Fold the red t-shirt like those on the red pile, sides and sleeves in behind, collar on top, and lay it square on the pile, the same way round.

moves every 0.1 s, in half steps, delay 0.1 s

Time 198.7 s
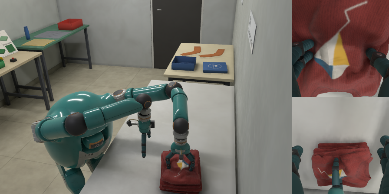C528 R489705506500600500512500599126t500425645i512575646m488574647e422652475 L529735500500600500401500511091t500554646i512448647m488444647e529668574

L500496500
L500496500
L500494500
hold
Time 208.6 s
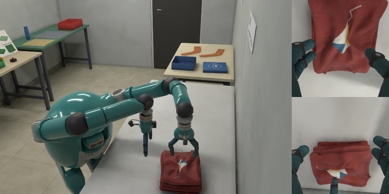C528 R491706506500600500512500599107t500438645i512562647m488562647e423653476 L534714499500600500401500511085t500551645i512450647m488449647e526660573

R529508494t500505500i500489500m500489500 L526502498
R529510494t500504500i500490500m500490500 L528502498
R532512493t500506500i500496500m500496500 L528504498
R532512493t500507500i500497500m500497500 L528504496
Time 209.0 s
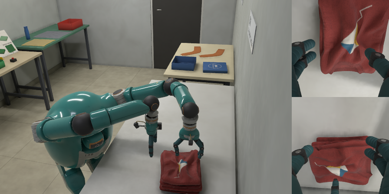C528 R497707504500600500512500599088t500444646i512550647m488550647e427655480 L539714499500600500401500511085t500551645i512450647m488449647e526661572

R532514493t500500501i500497500m500497500 L528506496
R532516493t500508501i500489500m500489500 L528506498
R532518493t500503500i500499500m500499500 L528506498
R530518493t500510499i500495500m500495500 L527508500
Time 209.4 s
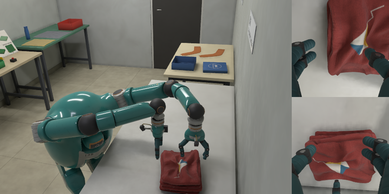C528 R504711503500600500512500599076t500451647i512543647m488543647e432659485 L545716498500600500401500511085t500551645i512450647m488449647e526663570

R530520491t500499499i500505500m500505500 L527512500
R533522489 L528516498
R532526491 L526520498
R530528491 L525524500
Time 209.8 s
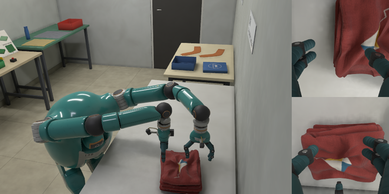C528 R511715501500600500512500599078t500452646i512547647m488547647e437664491 L551718498500600500401500511085t500551645i512450647m488449647e526665568

R526528491 L521526500
R521530494500500500500 L517526499
R516530495 L511526499
R512528495 L506526500
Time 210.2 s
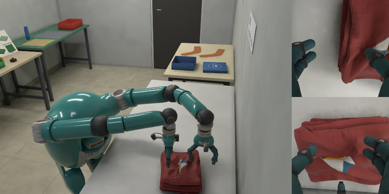C528 R516721499500600500512500599079t500451646i512548647m488548647e442671498 L556724498500600500401500511085t500551645i512450647m488449647e527668567

R509528499 L503526499
R506530500 L502526501
R504528499 L502524501
R503526499 L502522501
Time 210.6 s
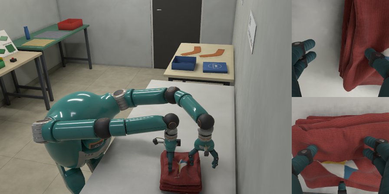C528 R518727498500600500512500599079t500451646i512548647m488548647e443676501 L556730498500600500401500511085t500551645i512450647m488449647e527671567

R502526501 L500522500
R502522501 L500520500
R500514500 L501512498
hold
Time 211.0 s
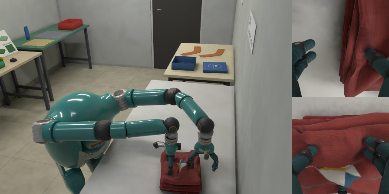C528 R518732498500600500512500599080t500451646i512548647m488548647e444678500 L557734498500600500401500511085t500551645i512450647m488449647e528673567

hold
hold
R499504502m500500499 L502504501
R496508501 L504506499
R494508500 L504504499
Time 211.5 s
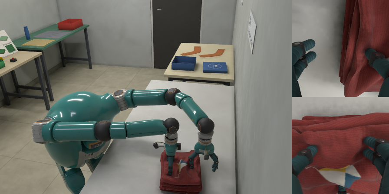C528 R518733498500600500511500599080t500451646i512547647m488548647e444678500 L557735498500600500401500511085t500552645i512450647m488449647e528674567

R491506501t500501500 L504502499
R489504503 L506502500
R489504501 L509500499
R489504501 L509500499
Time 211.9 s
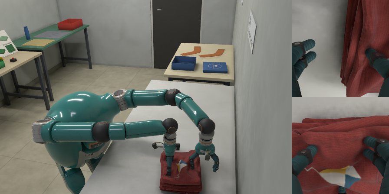C528 R516733498500600500512500599080t500451645i512548647m488548646e442677495 L558735498500600500401500511086t500552645i512450647m488449647e528674566

R489504501m500500501 L506502500
R489504501 L506502500
R489504501i500499500 L507500498
R489504501 L507500498
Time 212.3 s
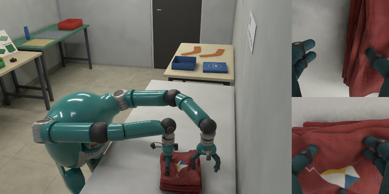C528 R515733499500600500512500599080t500451645i512548647m488548646e440676492 L559735498500600500401500511086t500553645i512450647m488449647e528675565

R489504503i500499499m500499500 L506500500
L504500499
R496502501
Lt500498500
